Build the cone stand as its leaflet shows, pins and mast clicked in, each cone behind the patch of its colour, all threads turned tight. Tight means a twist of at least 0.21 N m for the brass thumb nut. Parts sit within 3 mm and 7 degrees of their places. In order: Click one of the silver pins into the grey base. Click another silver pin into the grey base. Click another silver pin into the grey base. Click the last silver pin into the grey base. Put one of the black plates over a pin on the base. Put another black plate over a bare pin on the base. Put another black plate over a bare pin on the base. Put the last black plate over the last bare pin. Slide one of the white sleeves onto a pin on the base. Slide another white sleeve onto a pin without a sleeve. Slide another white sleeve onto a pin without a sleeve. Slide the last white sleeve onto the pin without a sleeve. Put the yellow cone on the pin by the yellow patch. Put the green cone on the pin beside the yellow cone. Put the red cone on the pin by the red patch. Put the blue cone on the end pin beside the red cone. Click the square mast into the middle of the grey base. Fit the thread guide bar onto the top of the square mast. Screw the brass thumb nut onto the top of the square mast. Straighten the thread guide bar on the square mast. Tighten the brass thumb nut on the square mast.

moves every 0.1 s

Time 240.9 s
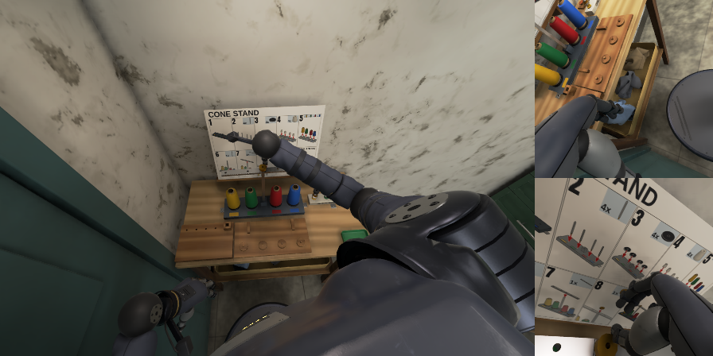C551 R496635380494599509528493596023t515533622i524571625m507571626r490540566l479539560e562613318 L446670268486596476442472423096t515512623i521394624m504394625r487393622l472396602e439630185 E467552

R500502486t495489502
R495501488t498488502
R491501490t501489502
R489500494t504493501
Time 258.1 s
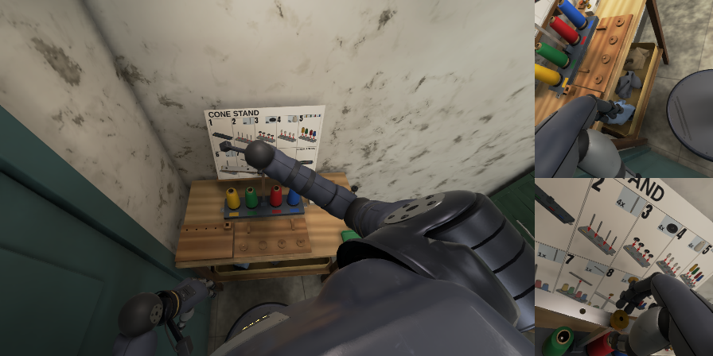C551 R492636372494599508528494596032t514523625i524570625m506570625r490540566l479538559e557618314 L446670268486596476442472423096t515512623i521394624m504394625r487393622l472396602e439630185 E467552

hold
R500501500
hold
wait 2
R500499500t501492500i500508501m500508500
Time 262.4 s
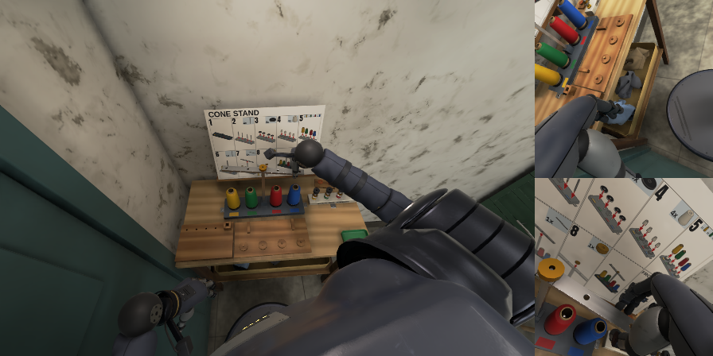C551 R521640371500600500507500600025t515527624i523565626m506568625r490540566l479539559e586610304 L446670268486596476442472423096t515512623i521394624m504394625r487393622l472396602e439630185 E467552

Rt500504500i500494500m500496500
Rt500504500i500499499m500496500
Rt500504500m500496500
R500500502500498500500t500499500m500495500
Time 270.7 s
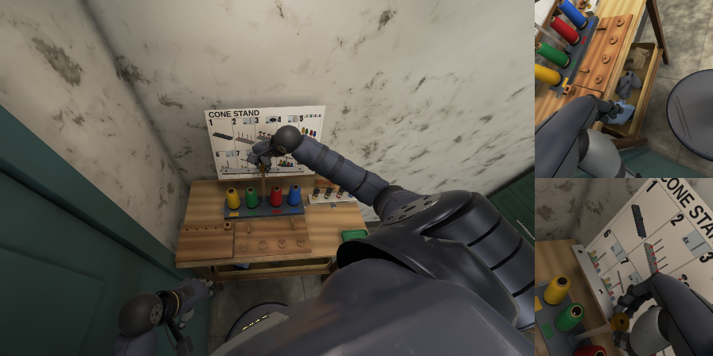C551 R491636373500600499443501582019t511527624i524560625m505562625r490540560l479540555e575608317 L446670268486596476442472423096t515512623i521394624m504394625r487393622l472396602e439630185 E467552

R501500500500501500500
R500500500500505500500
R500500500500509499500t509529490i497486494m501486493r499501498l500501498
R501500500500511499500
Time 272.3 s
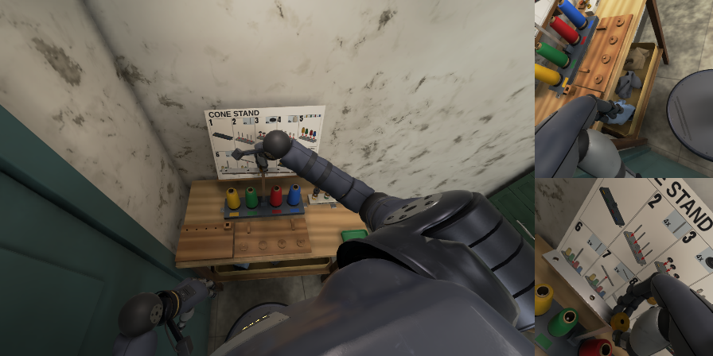C551 R491636373500600499474501596018t511527624i524559625m507563626r490543556l478541551e567614316 L446670268486596476442472423096t515512623i521394624m504394625r487393622l472396602e439630185 E467552

R501500500500510499500
R501499500500512500500
R501499500500512500500
R501500500500508500500t515529489m501484492
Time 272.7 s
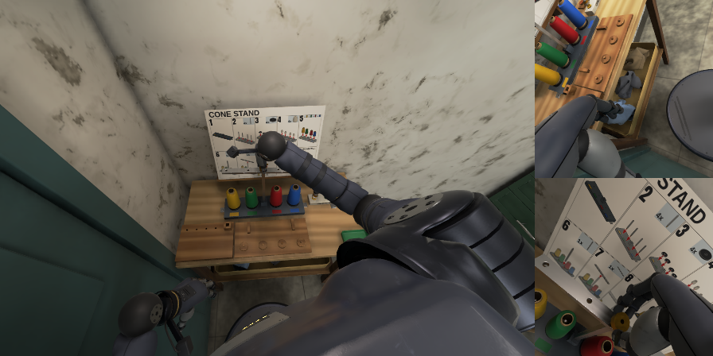C551 R491636373500600499488501599018t512527624i524559625m504562625r490543556l478541551e563616315 L446670268486596476442472423096t515512623i521394624m504394625r487393622l472396602e440630185 E467552

hold
hold
Rt505527490m500483492
Rt496512496i498491497m500487494
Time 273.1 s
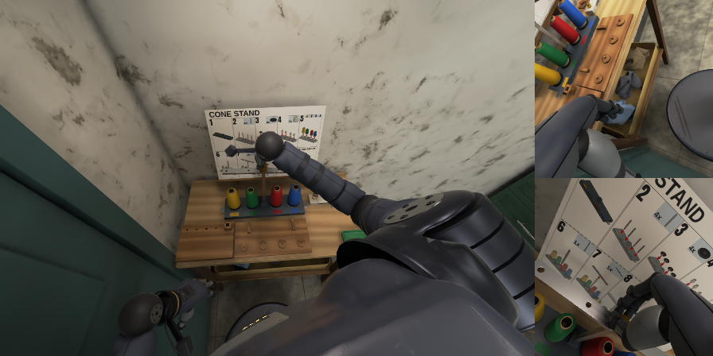C551 R491637373500600500491500600000t529548617i523555623m505559624r490543556l478541551e563616315 L447670267486596476442472423096t515512623i521394624m504394625r487393622l472396602e440630185 E467552

R503498496t496491504i500499500m500498499
R503496495t497484505i501504501m500505501
R503494495t497482506i501506501m500506502
R503493496t496483505i500506500m500506501
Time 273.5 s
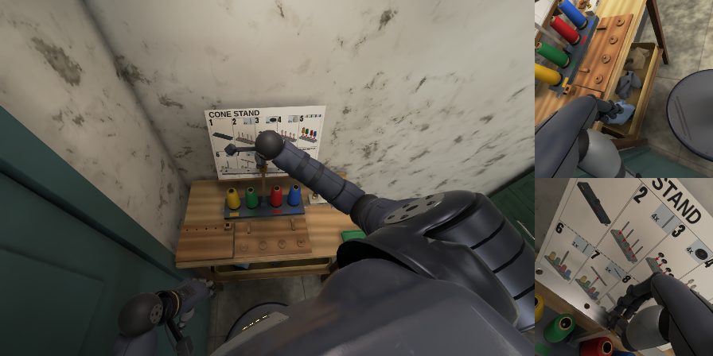C551 R491635373500600500491500600005t529541620i524559624m505563625r490543556l478541551e562616316 L446670268486596476442472423096t515512623i521394624m504394625r487393622l472396602e440630185 E467552

R502495497t497487503i500505500m500505500
R500496499500498500500t493490502i500508501m500505500r500498504l500499504
R499497500500489500500t492494502i500508501m501504500r500499504l500499503
R499499500500478500500t492496501i500505501r500498507l501498505
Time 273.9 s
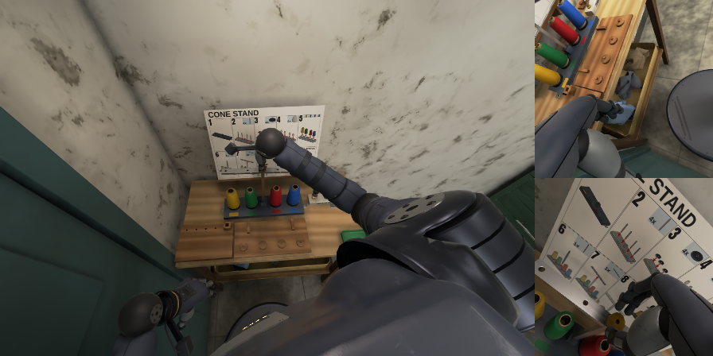C551 R491633373501600500485501599028t521526624i524568625m505569626r490542559l478541554e563615316 L446670268486596476442472423096t515512623i521394624m504394625r487393622l472396602e439630185 E467552

R500500500500467500500t495499500r500500504l500500503
R500500500500459500500t497499500r500500503l500500503
R501500500499455501500t498499500r500500502l500500502
R501500500499456501500r500500502
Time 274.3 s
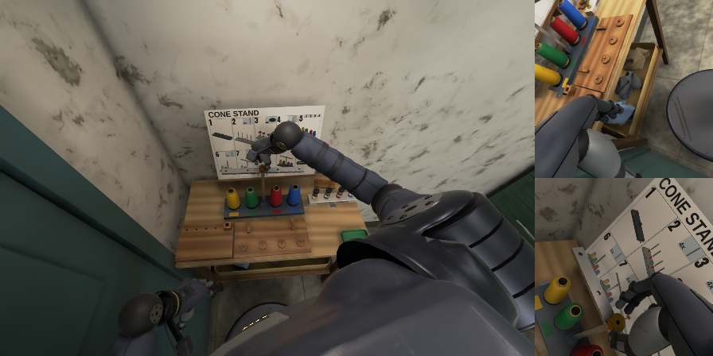C551 R491634373501600500434501575031t516524624i524569626m506570625r490541564l478540557e575607319 L446670268486596476442472423096t515512623i521394624m504394625r487393622l472396602e439630185 E467552

R500499501500463501500l501500501
R499500500500471501500r500499501l501500501
R500503500499483501500r500499501
R500507500r500499501l500499501
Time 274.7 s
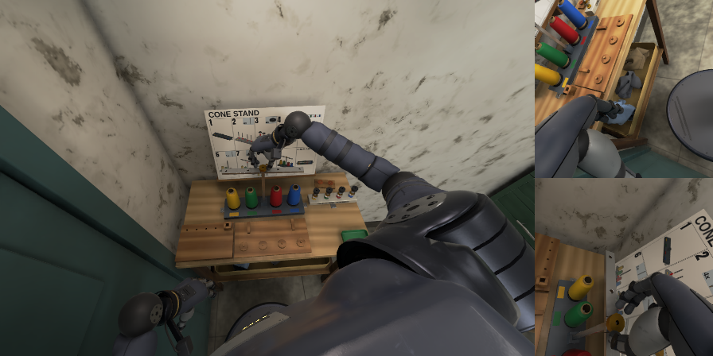C551 R491634373501600500409501541031t515524624i524569626m506570625r490540565l479540559e579601322 L446670268486596476442472423096t515512623i521394624m504394625r487393622l472396602e439630185 E467552

R500507500
R500505499
hold
R500501500
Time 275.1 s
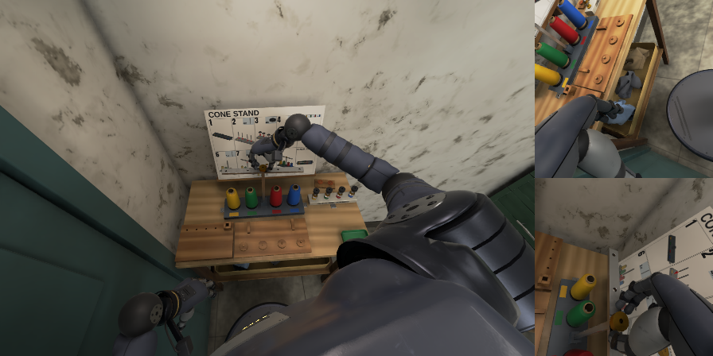C551 R491636373500600499409501541031t515524624i524569626m506570625r490540566l478539559e579601322 L446670268486596476442472423096t515512623i521394624m504394625r487393622l472396602e439630185 E467552

hold
hold
R500500500500501500500t500503500i500495500m500496500
R500500500500503500500t500504500i500494500m500495500
R500500500501504500500i500494500m500495500
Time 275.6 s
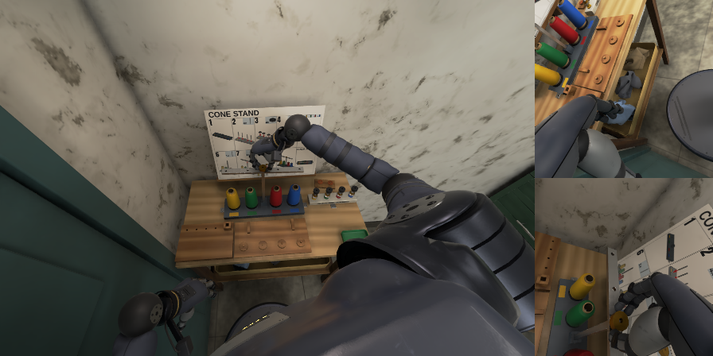C551 R491636373500600499410501543025t516526624i524565626m506566625r490540566l478539559e579602322 L446670268486596476442472423096t515512623i521394624m504394625r487393622l472396602e439630185 E467552

R500500500500504500500t499499500i500494500m500495500
R500500500500504500500i500498500m500495500
R500500500500506500500t500502500i499498499m500499499
R500500500500514500500t501514497i498493498m500496498r500500499l501501499
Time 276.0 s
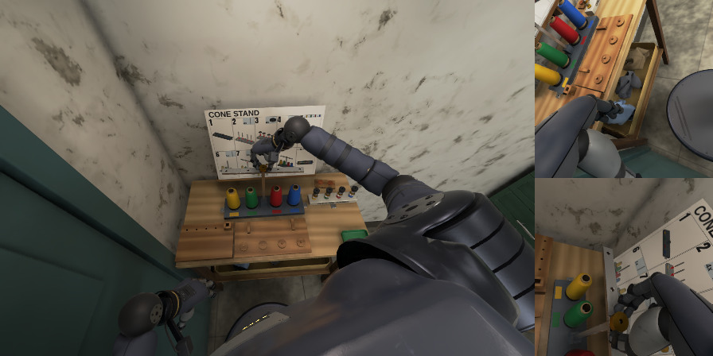C551 R492636373500600499414501551023t515525624i524562626m506563625r490540566l478539559e579602321 L446670268486596476442472423096t515512623i521394624m504394625r487393622l472396602e439630185 E467552

R501500500500522500500t503524493i498489496m500491496r500500497l501500497
R500499500501526500500t503526491i498487495m500489495l501500497
R500499500501525499500t505526491i498486495m499488495r500500497l501500497
R500499501500516499500t507528490i497485495m499486494r500500497l501500498
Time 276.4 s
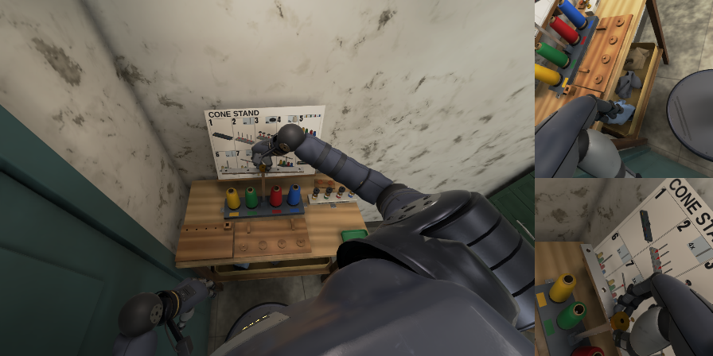C551 R491636373500600500437500577019t510528624i525560625m506563625r490540562l479539556e576607318 L446670268486596476442472423096t515512623i521394624m504394625r487393622l472396602e439630185 E467552

R500499501500506500500t509528490m499485494r500500497l500500498
R501499501t511529489m499485493r500500497l500500498
Rt512529489i497487495r500500497l500500498
R501499501500501500500
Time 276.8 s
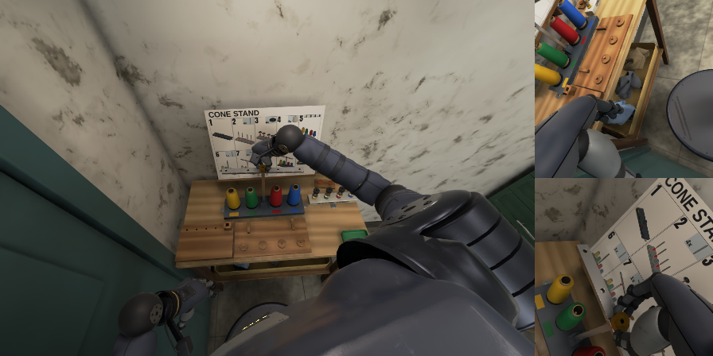C551 R491636373500600500438500579018t510528624i524560625m506563625r491540559l479539553e575608317 L446670268486596476442472423096t515512623i521394624m504394625r487393622l472396602e439630185 E467552

R501499501500503499500t512529489r500501498l500501498
R501499501500506499500
R501500501500507500500t513529489
R501500501500507500500t514529489r499501499l500501499
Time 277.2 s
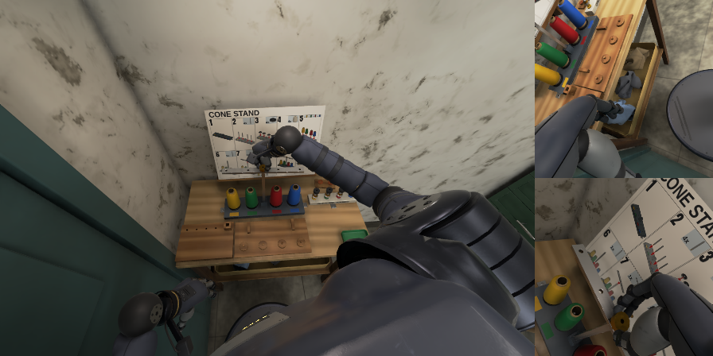C551 R491636373500600500444500583018t510528624i524560625m506563625r491540557l479540552e574609317 L446670268486596476442472423096t515512623i521394624m504394625r487393622l472396602e439630185 E467552

R501499501500505500500
Rt515530488i497486494r499501499
hold
Rt516530488r500502499l500501500
Rt513523492i497490496m499488495r500501500
Rt504508499i499496499m500496499l501500500
Rt500499500i500501500m500501500r500499500l500499500
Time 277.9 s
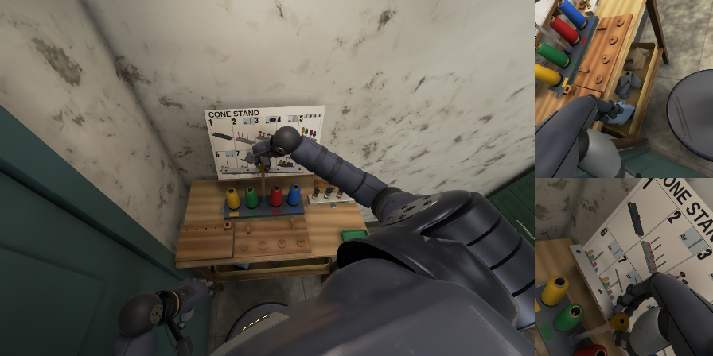C551 R491636373500600500446500584019t510528624i525560625m506563625r490542556l478542551e574609317 L446670268486596476442472423096t515512623i521394624m504394625r487393622l472396602e439630185 E467552

Rt500498500i500502500m500502500r500499500
Rt501497500i500503500m500503500
Rt501497500i500504500m500504500
Rt503496500i500508500m500504500r500499504l501499504
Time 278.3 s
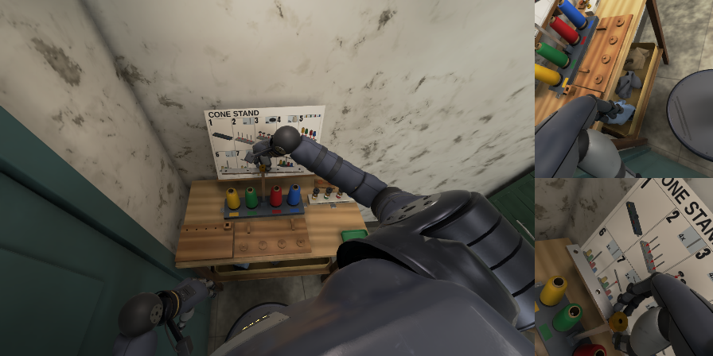C551 R492636373500600500447500585026t510524624i526564625m506567626r490541556l478541551e573609317 L446670268486596476442472423096t515512623i521394624m504394625r487393622l472396602e439630185 E467552

Rt504499500i498507500l501499503
Ri498504500r500499507l501499506
hold
Rt501501501r500500504l500499504
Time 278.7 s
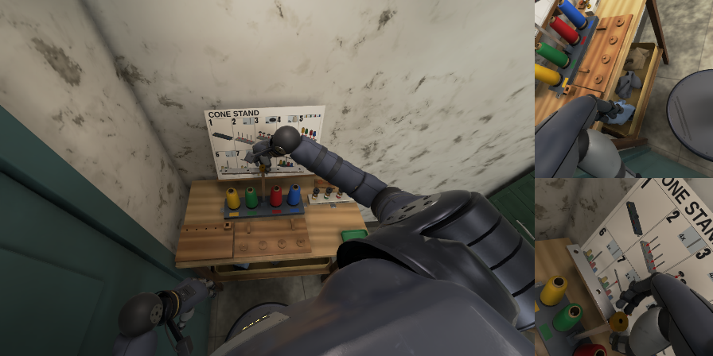C551 R492636373500600500447500585032t514523624i524570625m506569626r490540563l479539557e573609317 L446670268486596476442472423096t515512623i521394624m504394625r487393622l472396602e439630185 E467552

Rl500500502
Rt501501500r500500502
Rl501500501
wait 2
Rt500496500i500504500m500505500
R500498500t500487500i500512500m500513500
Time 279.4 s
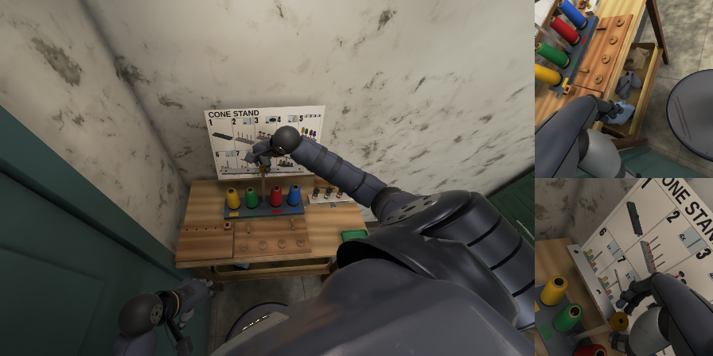C551 R491636373500600500447500585033t515523624i524571625m506571626r490540566l479539559e573609317 L446670268486596476442472423096t515512623i521394624m504394625r487393622l472396602e439630185 E467552

R500490500t500486500i500513500m500514500
R501480499
R504469496i500504500
R510462492
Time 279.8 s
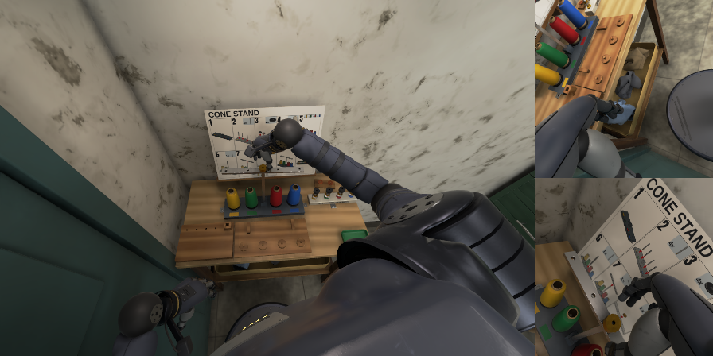C551 R492630373500600500447500585059t514510624i524583625m507584626r490540566l479539559e574607319 L446670268486596476442472423096t515512623i521394624m504394625r487393622l472396602e439630185 E467552

R521464484
R531470477
R537480471
R539489470500500500500
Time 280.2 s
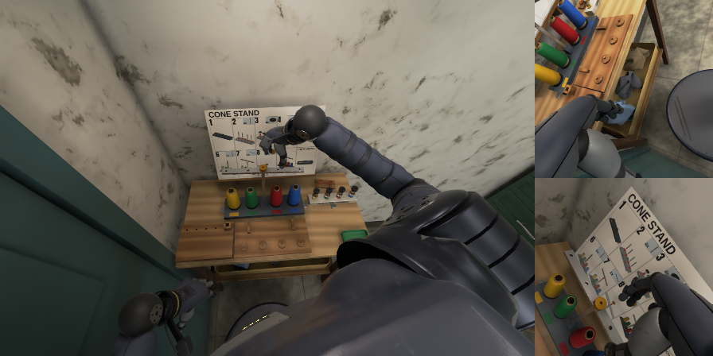C551 R504616363500600500447500585060t515509624i524584625m506585626r490540566l479539559e586601317 L446670268486596476442472423096t515512623i521394624m504394625r487393622l472396602e439630185 E467552

R532499475
R522505483
R511506491
hold
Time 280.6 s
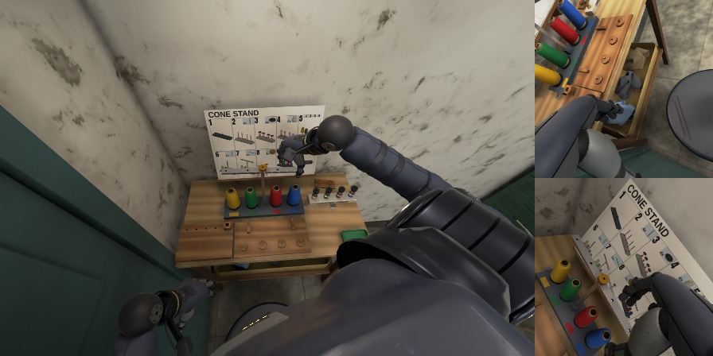C551 R514616356500600500447500585060t515509624i524584625m506585626r490540566l479539559e597597307 L446670268486596476442472423096t515512623i521394624m504394625r487393622l472396602e439630185 E467552

hold
R500500501
hold
hold
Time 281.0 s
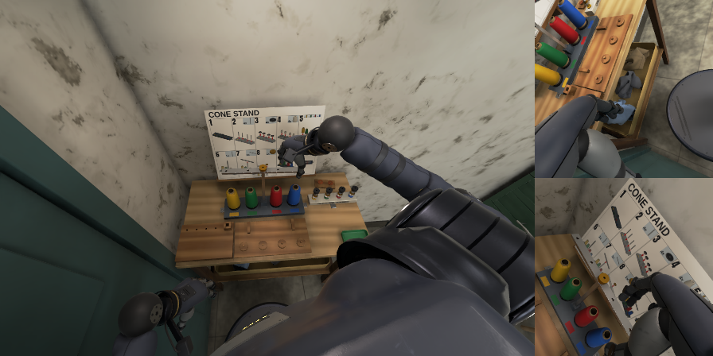C551 R514616356500600500447500585060t515509624i524584625m506585626r490540566l479539559e597597307 L446670268486596476442472423096t515512623i521394624m504394625r487393622l472396602e439630185 E467552

hold
hold
hold
hold
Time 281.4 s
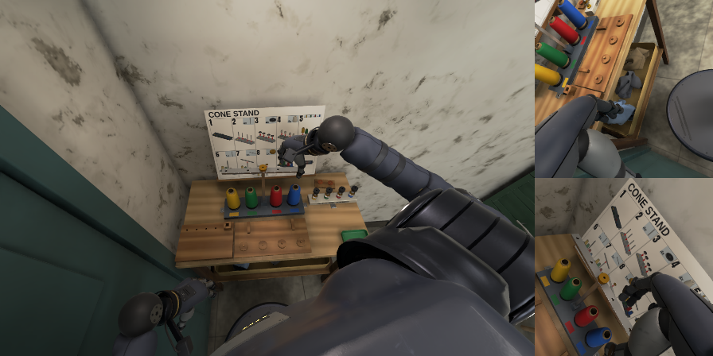C551 R514616356500600500447500585060t515509624i524584625m506585626r490540566l479539559e597597307 L446670268486596476442472423096t515512623i521394624m504394625r487393622l472396602e439630185 E467552

hold
hold
hold
hold
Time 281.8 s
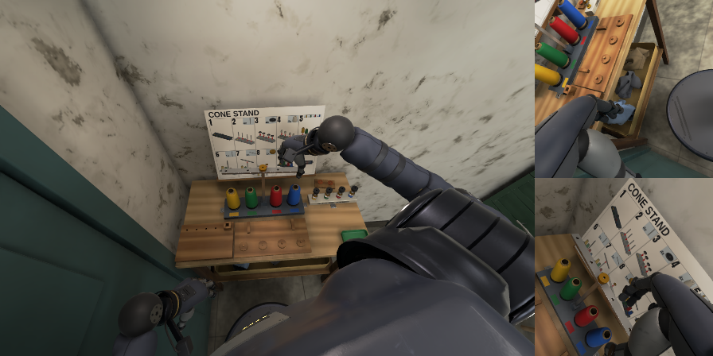C551 R514616356500600500447500585060t515509624i524584625m506585626r490540566l479539559e597597307 L446670268486596476442472423096t515512623i521394624m504394625r487393622l472396602e439630185 E467552

done
